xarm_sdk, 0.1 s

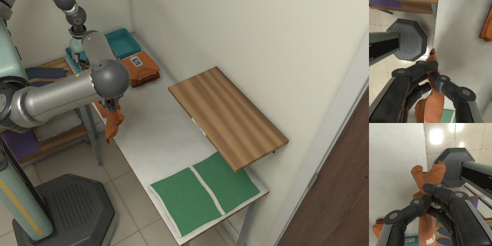R 378 -135 1078, -6 -1 -100, -100 -5 6, 0, tips 0 -9 144, 23 -4 144, 0 8 149, -23 -2 145. L 366 129 1080, -7 -1 -100, 100 7 -7, 1, tips 0 8 145, 23 3 144, 0 -11 148, -23 -3 146. Base. Camera 175 -1086 2130, 30 54 -78, 88 -48 1
right.set_servo_cartesian([377.9, -135.4, 1078.0, 176.4, -0.1, -87.0])
right.set_gripper_position(0)
right.move_thumb(0.0, -8.8, 144.5)
right.move_index(23.0, -3.6, 144.0)
right.move_middle(0.0, 8.1, 148.6)
right.move_ring(-23.0, -1.9, 144.7)
left.set_servo_cartesian([365.9, 129.4, 1080.0, -176.1, 0.4, 93.9])
left.set_gripper_position(9)
left.move_thumb(0.0, 8.3, 145.3)
left.move_index(23.0, 3.1, 143.6)
left.move_middle(0.0, -10.7, 148.5)
left.move_ring(-23.0, -3.3, 145.9)
base.move(0.0, 0.0, 0.0)

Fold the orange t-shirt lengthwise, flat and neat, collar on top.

right.set_servo_cartesian([378.0, -135.0, 1066.4, 176.5, -0.1, -87.0])
right.move_thumb(0.0, 2.3, 139.6)
right.move_index(23.0, -3.7, 144.0)
right.move_middle(0.0, -5.2, 143.4)
right.move_ring(-23.0, -3.8, 143.8)
left.set_servo_cartesian([366.0, 129.9, 1068.4, -176.1, 0.4, 93.9])
left.set_gripper_position(0)
left.move_thumb(0.0, -5.0, 139.0)
left.move_index(23.0, 3.1, 144.1)
left.move_middle(0.0, 1.3, 144.3)
left.move_ring(-23.0, 1.0, 144.0)
base.move(-0.1, -0.1, 0.0)
